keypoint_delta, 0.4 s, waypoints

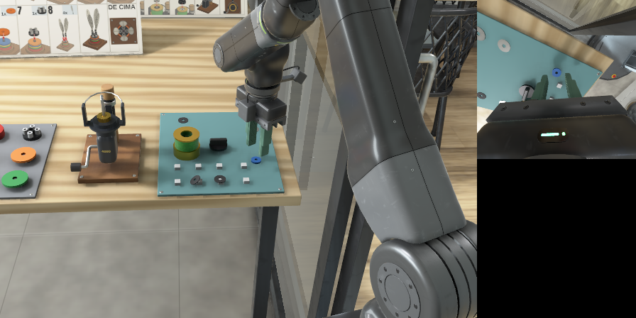R 70 691 972, 0 100 -1, 57 0 -82, 34. Base. Camera 734, 3 60 80, 100 -4 0

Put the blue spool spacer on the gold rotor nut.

R499529499501500501502500501 B500500500
